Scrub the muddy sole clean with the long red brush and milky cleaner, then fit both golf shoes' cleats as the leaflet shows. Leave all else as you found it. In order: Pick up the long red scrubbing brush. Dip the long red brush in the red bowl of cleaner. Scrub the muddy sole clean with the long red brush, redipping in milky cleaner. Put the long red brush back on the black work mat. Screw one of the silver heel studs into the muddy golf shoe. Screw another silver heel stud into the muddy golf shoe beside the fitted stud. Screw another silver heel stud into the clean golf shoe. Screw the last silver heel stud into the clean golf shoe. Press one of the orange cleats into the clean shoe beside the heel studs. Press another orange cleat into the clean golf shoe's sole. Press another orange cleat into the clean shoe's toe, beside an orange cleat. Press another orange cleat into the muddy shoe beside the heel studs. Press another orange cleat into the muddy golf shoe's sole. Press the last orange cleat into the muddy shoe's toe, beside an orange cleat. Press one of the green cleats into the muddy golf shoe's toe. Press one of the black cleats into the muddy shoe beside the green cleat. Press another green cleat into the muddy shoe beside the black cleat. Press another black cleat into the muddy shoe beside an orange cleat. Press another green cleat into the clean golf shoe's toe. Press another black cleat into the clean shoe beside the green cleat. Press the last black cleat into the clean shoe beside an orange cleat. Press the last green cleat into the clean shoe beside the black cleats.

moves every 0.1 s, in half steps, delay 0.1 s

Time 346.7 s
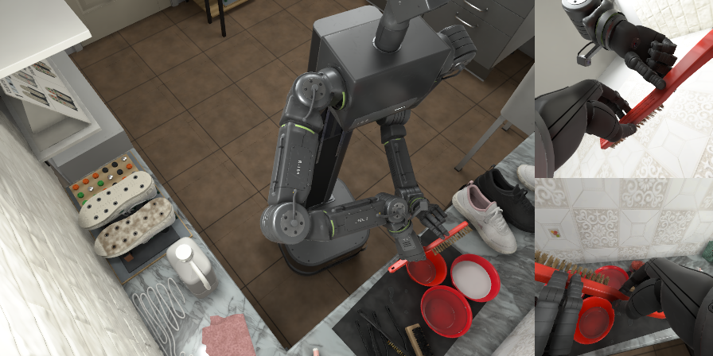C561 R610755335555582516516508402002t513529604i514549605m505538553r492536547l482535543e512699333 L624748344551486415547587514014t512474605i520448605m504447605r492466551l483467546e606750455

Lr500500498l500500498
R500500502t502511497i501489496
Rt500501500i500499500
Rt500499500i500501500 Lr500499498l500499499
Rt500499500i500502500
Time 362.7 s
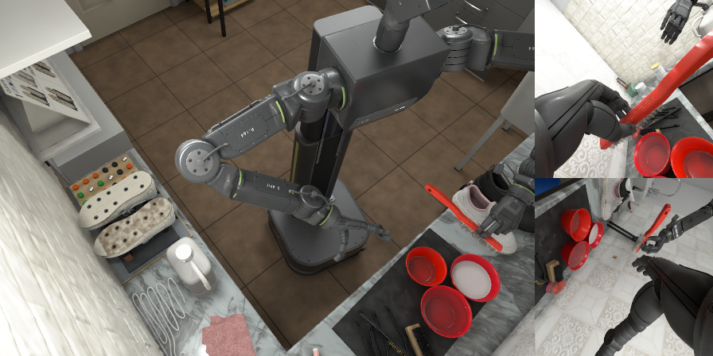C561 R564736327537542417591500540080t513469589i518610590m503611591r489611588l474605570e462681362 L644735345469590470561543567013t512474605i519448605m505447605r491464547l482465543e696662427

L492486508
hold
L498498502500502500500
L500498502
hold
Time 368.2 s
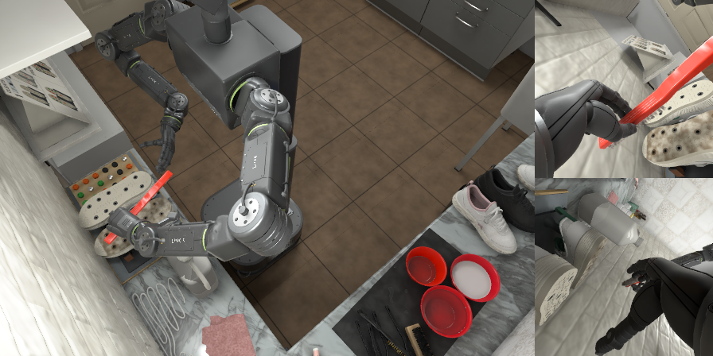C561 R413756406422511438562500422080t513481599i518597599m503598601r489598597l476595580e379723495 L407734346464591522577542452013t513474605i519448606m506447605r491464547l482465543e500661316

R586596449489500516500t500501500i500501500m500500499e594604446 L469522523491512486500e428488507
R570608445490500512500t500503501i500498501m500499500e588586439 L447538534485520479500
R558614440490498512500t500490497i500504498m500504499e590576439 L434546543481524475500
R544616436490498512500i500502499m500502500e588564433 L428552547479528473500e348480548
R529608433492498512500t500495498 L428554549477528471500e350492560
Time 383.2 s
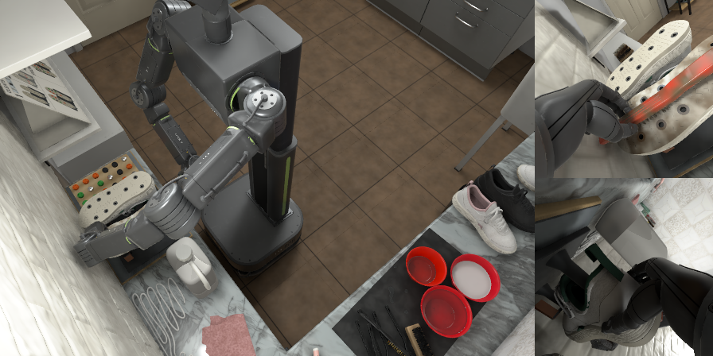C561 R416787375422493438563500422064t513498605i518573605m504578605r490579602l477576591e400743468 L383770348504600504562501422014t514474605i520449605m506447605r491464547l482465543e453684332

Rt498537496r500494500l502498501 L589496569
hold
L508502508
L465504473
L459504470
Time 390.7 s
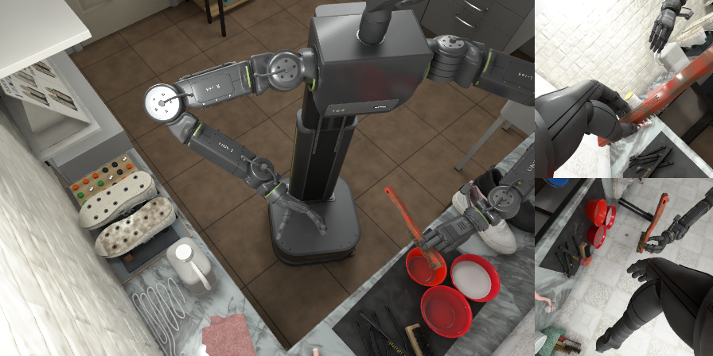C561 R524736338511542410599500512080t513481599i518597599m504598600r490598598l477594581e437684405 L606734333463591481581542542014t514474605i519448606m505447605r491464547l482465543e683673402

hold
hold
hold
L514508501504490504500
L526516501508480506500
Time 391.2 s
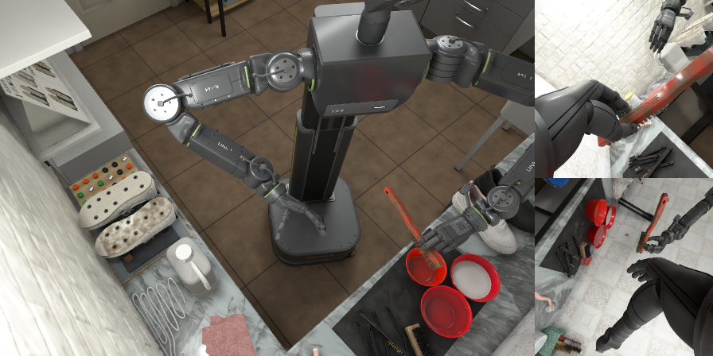C561 R524736338511542410599500512080t513481599i518597599m504598600r490598598l477594581e437683405 L606734333463591481580542542014t514474605i519448606m505447605r491464547l482465543e683673402

L542528498512470510500
L554534500514464511500
L560538500517458513500
L562540500519456513500
L562540498519456513500
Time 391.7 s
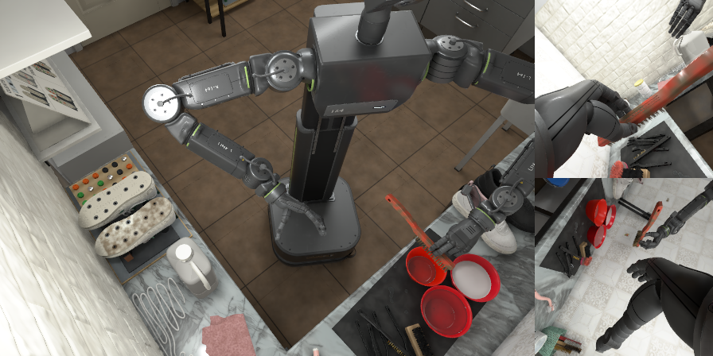C561 R524736338511542410599500512080t513481599i518597599m504598600r490598598l477594581e437683405 L616741332460590480562542566014t514474605i519448606m505447605r491464547l482465543e687678409

L560540498517458513500
L560540498517458513500
L560540498517456513500
L560540500519456513500
L562540500518456511500
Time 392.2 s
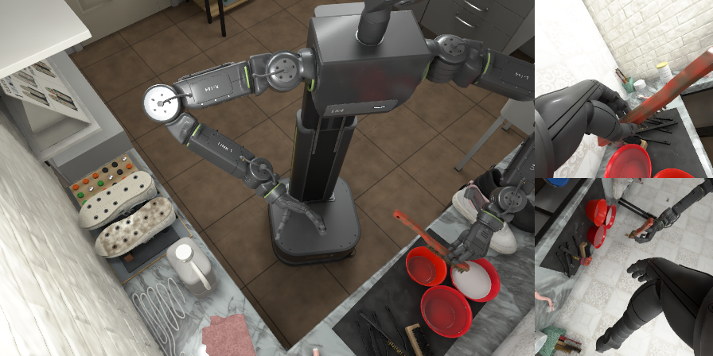C561 R524736338511542410599500512080t513481599i518597599m504598600r490598598l477594581e437684405 L629750331457588479534537587014t514474605i519448606m505447605r491464547l482465543e689684416

L560540500518458511500
L560540498517456513500
L560540498517456513500
L560540498517456513500
L560540500519458513500
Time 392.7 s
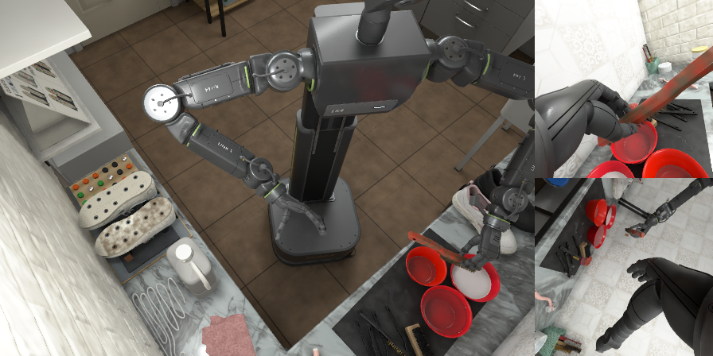C561 R524736338511542410599500512080t513481599i518597599m504598600r490598598l477594581e437684405 L642759330456587477501526596014t514474605i519448606m505447605r491464547l482465543e689689420

L560540498519458513500
L560538498516456511500
L560540498516456511500
L558540500516456511500
L556542500519456513500
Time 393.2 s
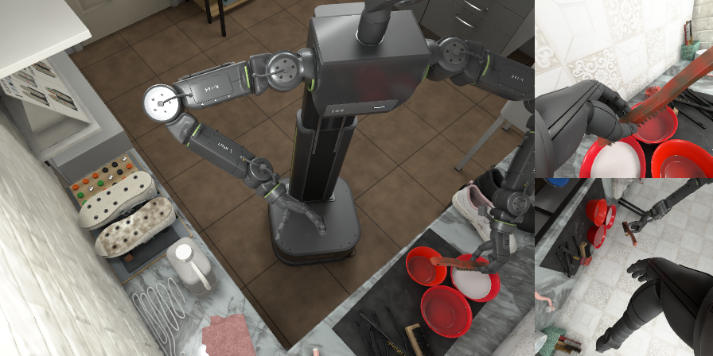C561 R524736338511542410599500512080t513481599i518597599m504598600r490598598l477594581e437684405 L655767329455586474469512594014t514474605i519448606m505447605r491464547l482465543e689692421

L550544500517458513500
L544550500516462511500e491516480
L534562499510474508500e487528478
L524574499
L514586501502494500500
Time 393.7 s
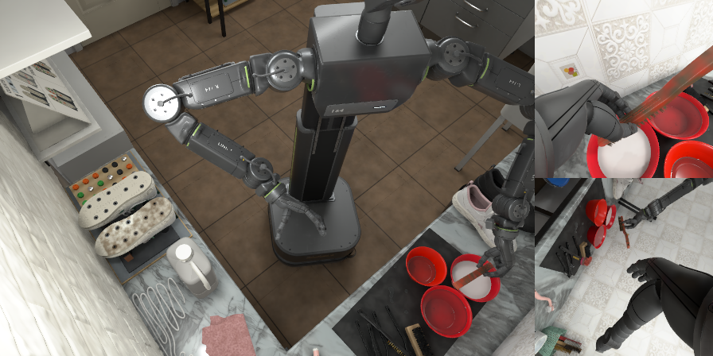C561 R524736338511542410599500512080t513481599i518597599m504598600r490598598l477594581e437684405 L664779329455585472447500585014t514474605i519448606m505447605r491464547l482465543e686697418

L506588502
L500578504
L498560504
L494536510
L492516512
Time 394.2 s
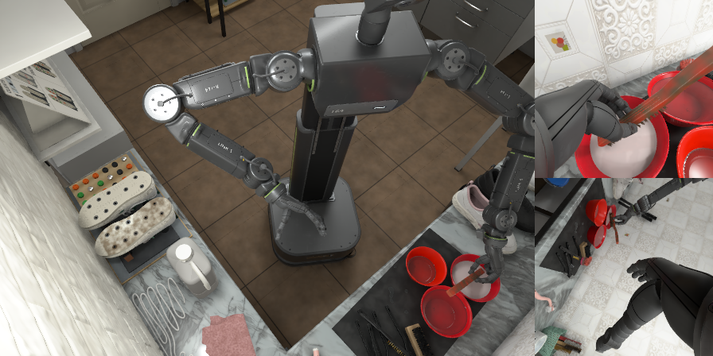C561 R524736338511542410599500512080t513481599i518597599m504598600r490598598l477594581e437684405 L664795329455585472447500585014t514474605i519448606m505447605r491464547l482465543e681709416

hold
hold
L502498498
L506498492
L509498486
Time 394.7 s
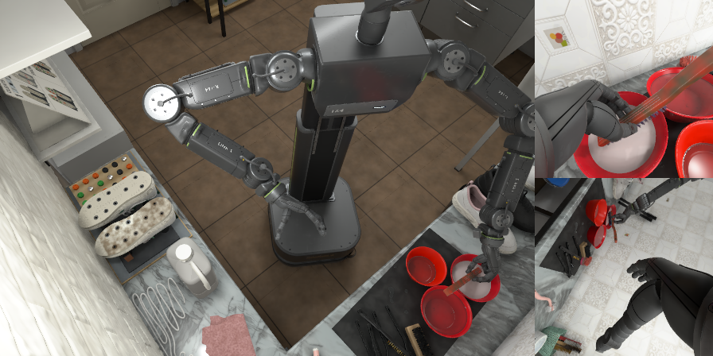C561 R524736338511542410599500512080t513481599i518597599m504598600r490598598l477594581e437684405 L664795329455585472446500584014t514474605i519448606m505447605r491464547l482465543e681710417

L509498486
hold
hold
L498498506
L494498510
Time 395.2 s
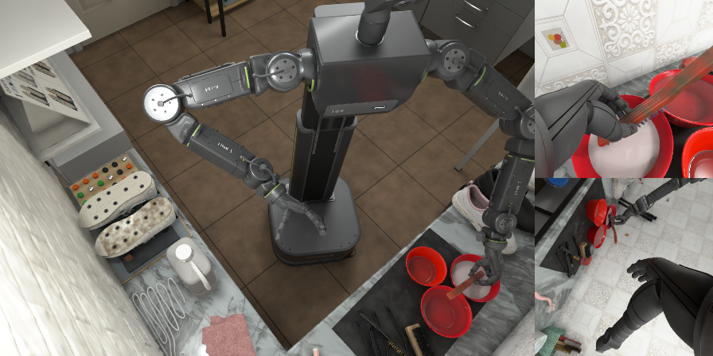C561 R524736338511542410599500512080t513481599i518597599m504598600r490598598l477594581e437684405 L665795327455585472446500584014t514474605i519448606m505447605r491464547l482465543e680710415

L494498512
hold
hold
hold
hold
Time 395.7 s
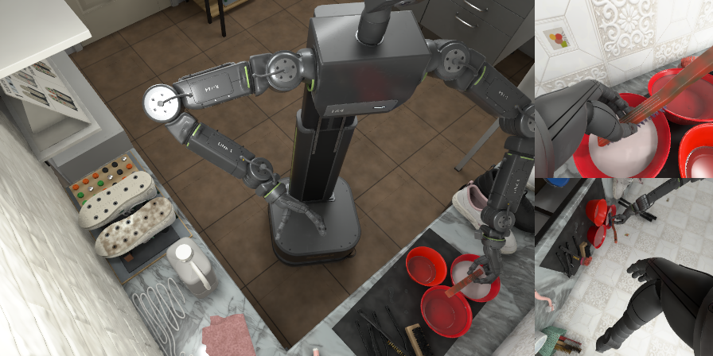C561 R524736338511542410599500512080t513481599i518597599m504598600r490598598l477594581e437684405 L665795329456585472446500584014t514474605i519448606m505447605r491464547l482465543e681710417

L494498506
L490498510
L490498510
hold
L500498498
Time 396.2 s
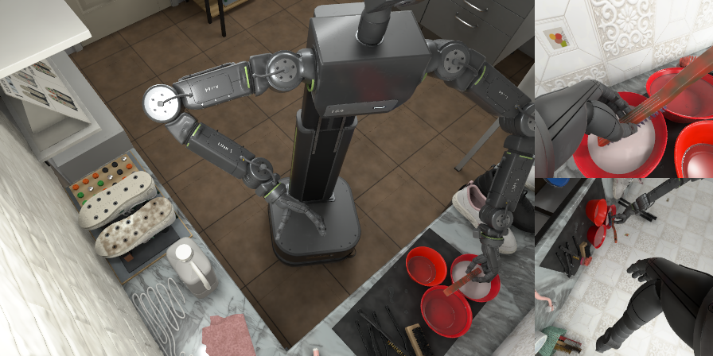C561 R524736338511542410599500512080t513481599i518597599m504598600r490598598l477594581e437684405 L663795330456585472446500584014t514474605i519448606m505447605r491464547l482465543e681710418

L506500492t500476491i499513495
L509500486
L509498486
L508498490
hold
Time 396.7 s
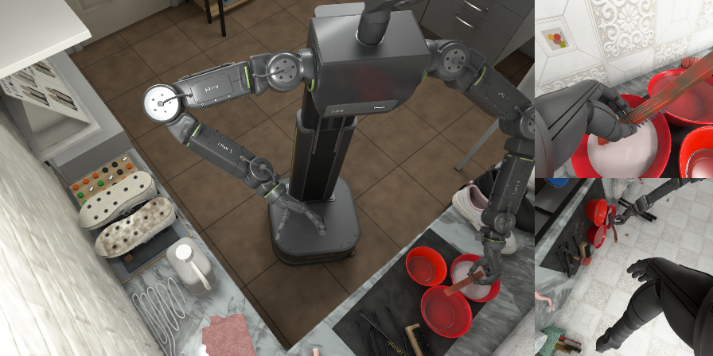C561 R524736338511542410599500512080t513481599i518597599m504598600r490598598l477594581e437684405 L665795327455585472446500584014t513474605i520449605m505447605r491464547l482465543e680710415

L498498506
L494494512
L494480512
L494460508
L496430502
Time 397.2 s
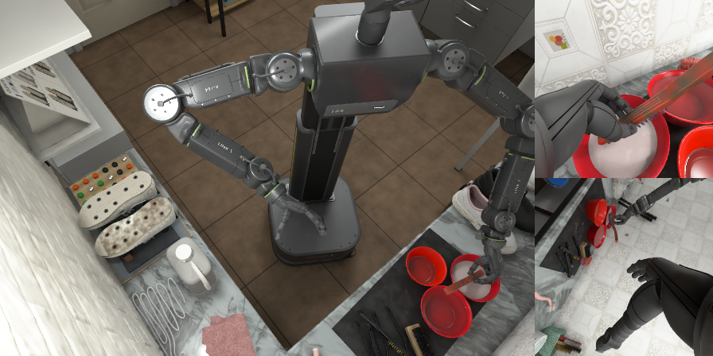C561 R524736338511542410599500512080t513481599i518597599m504598600r490598598l477594581e437684405 L664793328456585472446500584014t513474605i520449605m505447605r491464547l482465543e682708417

L496408502
L490400504498506500500e530420507
L478404505496512498500t502476490
L466420505492524494500
L458436506488532490500
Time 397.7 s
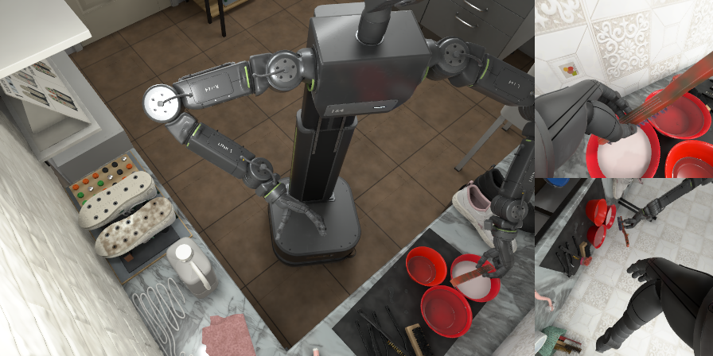C561 R524736338511542410599500512080t513481599i518597599m504598600r490598598l477594581e437684405 L661774329455585472451503587014t513474605i520449605m505447605r491464547l482465543e688693419

L452450506484538489500
L446456506482542489500
L442458506482542489500
L440458506484542489500
L440458504484542489500
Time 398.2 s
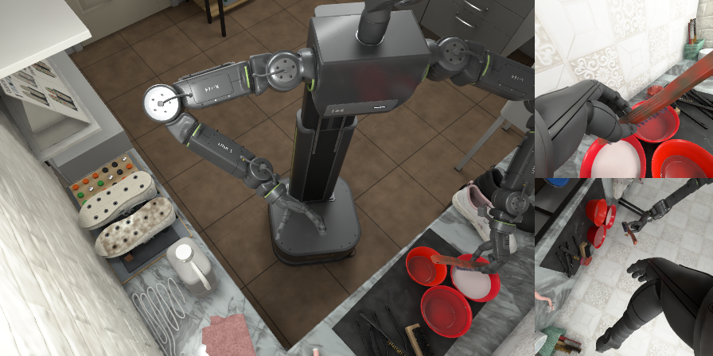C561 R524736338511542410599500512080t513481599i518597599m504598600r490598598l477594581e437684405 L650764330456586475479517596014t513474605i520449605m505447605r491464547l482465543e689690421

L440458504482542489500t503476491
L440458506481542487500
L440458506481542487500
L442458506483542487500
L440458506484542489500
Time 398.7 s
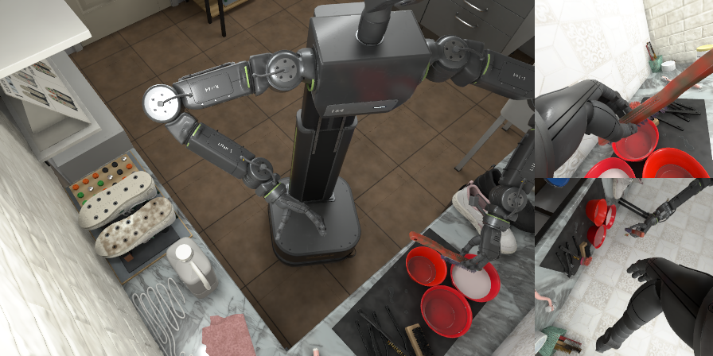C561 R524736338511542410599500512080t513481599i518597599m504598600r490598598l477594581e437684405 L638756330457587477511530595014t514474605i520449605m505447605r491464547l482465543e689687419

L440458506484542489500
L440458506484542489500
L442458506484542489500
L442458506482542489500
L440458506481544487500
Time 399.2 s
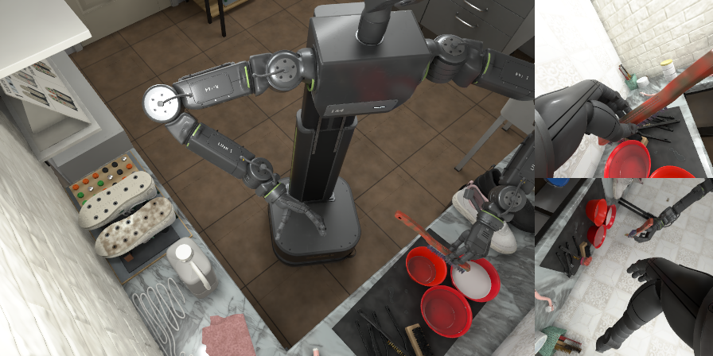C561 R524736338511542410599500512080t513481599i518597599m504598600r490598598l477594581e437684405 L625747331458588479542539582014t514474605i520449605m505447605r491464547l482465543e688682414

L440458506483542487500
L440458506483542487500
L442458506484542489500
L440458506484542489500
L442460506484542489500e487480464
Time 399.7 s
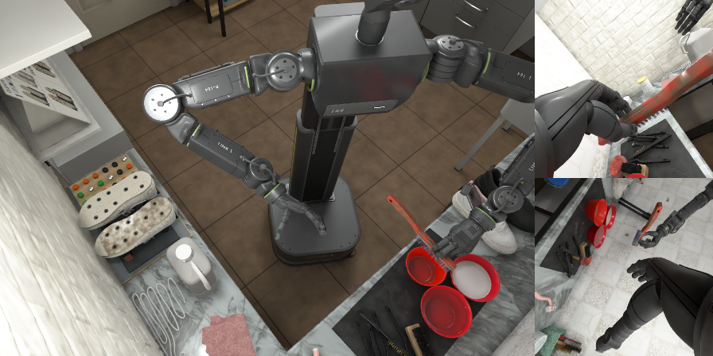C561 R524736338511542410599500512080t513481599i518597599m504598600r490598598l477594581e437684405 L613739332460590481568543560014t514474605i520449605m505447605r491464547l482465543e686676406

L448464506484536489500
L456470506488530490500
L472478505492520494500
hold
hold
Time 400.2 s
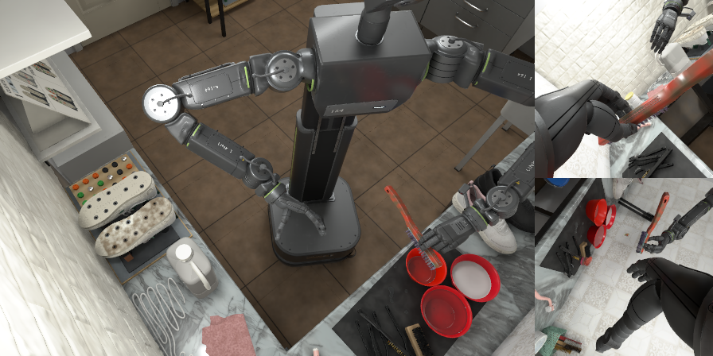C561 R524736338511542410599500512080t513481599i518597599m504598600r490598598l477594581e437684405 L605733333462591481581542541014t514474605i520449605m505447605r491464547l482465543e683673401

L500498502
hold
hold
B501499498
Lt504476490i498513495m500511495 B502495491
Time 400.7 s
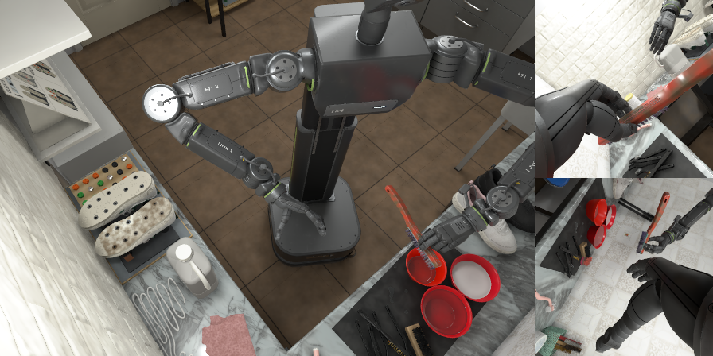C561 R524736338511542410599500512080t513481599i518597599m504598600r490598598l477594581e437684406 L604733333462591481581542541014t514474605i520449605m505447605r491464547l482465543e683673401

B504490481
B507484471
B510478461
B511473452
B512468443
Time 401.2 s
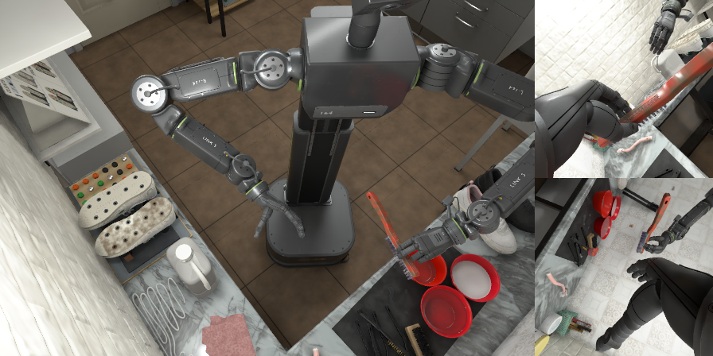C561 R503736338501542409600500500080t513481599i518597599m504598600r490598598l477594581e424684415 L582733323460590486585543531013t516474605i520449605m506448605r491464547l482465543e668673382

Lt501476491m499510496 B514464436
B516461430
B516458425
B516456421
B517454418
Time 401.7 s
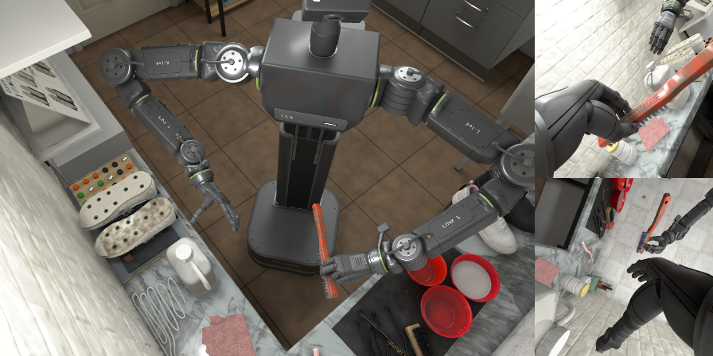C561 R456736348477542412597500475080t513481599i518597599m504598600r490598598l477594581e400683443 L529734313458591496590543508014t516474605i520449605m506448605r491464547l482465543e627673348

B518453416
B518453416
B517454418
B516456421
B516458425
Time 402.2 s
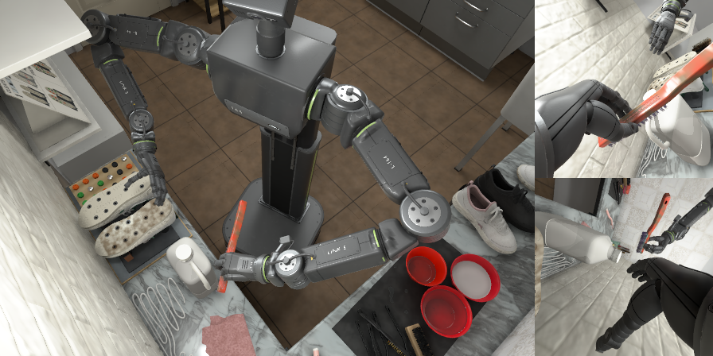C561 R406737374452542423585499447080t513481599i518597599m504598600r490598598l477594581e381683481 L466733319459591509589542481014t516474605i520449605m506448605r491464547l482465543e570673323

B515461430
B514464436
B513469443
B511473452
B509478461
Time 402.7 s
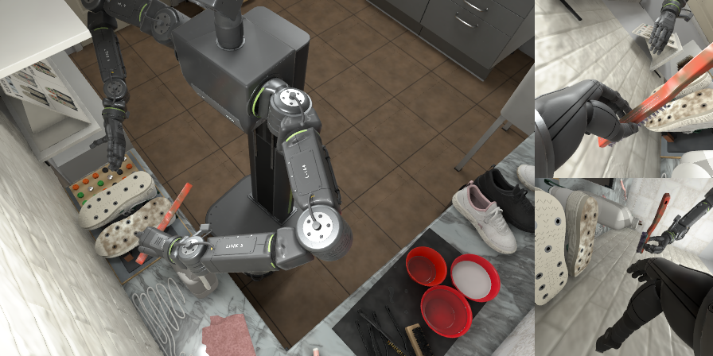C561 R376737402436542435571499430080t513481599i518597599m504598600r490598598l477594581e376683512 L421733335462591518582542462014t516474605i520449605m506448605r491464547l482465543e524673316

B507484470
Lt500476491 B505490480
B502495491
hold
hold
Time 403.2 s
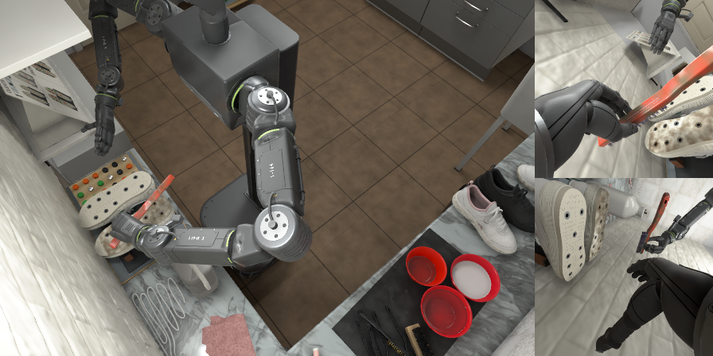C561 R369736411432542440566499425080t513481599i518597599m504598600r490598598l477594581e375684521 L410733342463591520580542457014t515474605i520449605m506448605r491464547l482465543e511673316

hold
hold
hold
hold
hold
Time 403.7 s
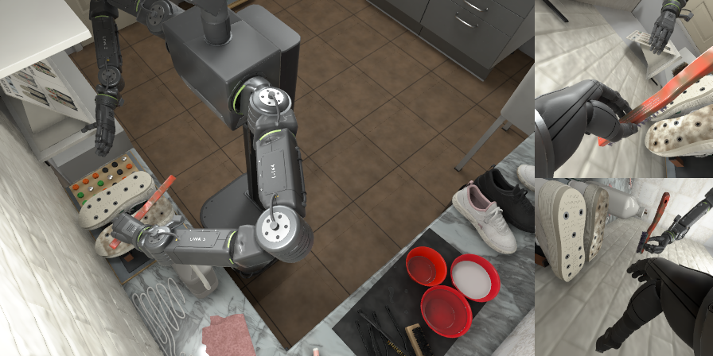C561 R369736411432542440566500425080t513481599i518597599m504598600r490598598l477594581e375684521 L410733342463591520580542457014t515474605i520449605m506448605r491464547l482465543e511673316

hold
R530510497496500504500
R560524494492502508500
R596540490489502514500
R616546488487502517500
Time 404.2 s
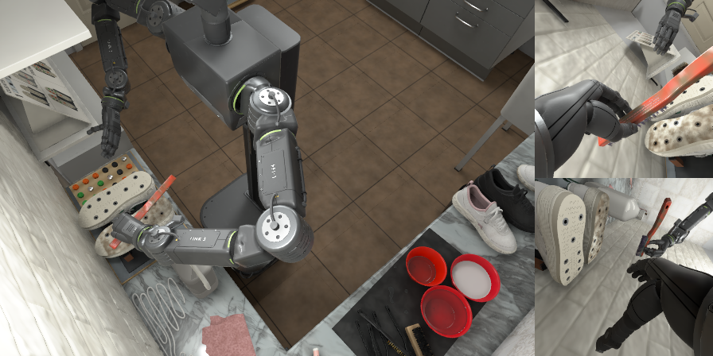C561 R377740410430537439566500425080t513481599i518597599m504598600r490598598l477594581e374688518 L410733341463591520580542457014t515474605i520449605m506448605r491464547l482465543e511673316

R628550485485502519500
R632552485485502519500
R634554485485504519500
R634554485485504519500e539634428
R627562481483502521500e553630426
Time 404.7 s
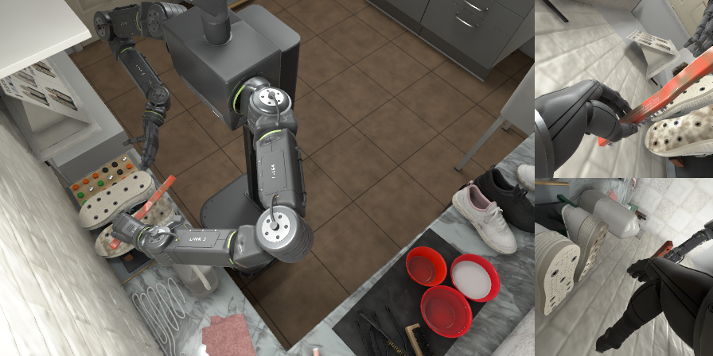C561 R403751406425520437564500423080t513481599i518597599m504598600r490598598l477594581e376714505 L410733341463591520580542457014t515474605i520449605m506448605r491464547l482465543e511673316

R619570475483502521500e565622425 L498500504
R605584466485500519500e573610425 L484510511496506494500
R591596459487500515500e575596423 L467524519491514486500
R574608451488500512500 L447538528485522479500
R558614446490500512500 L431548537483528473500
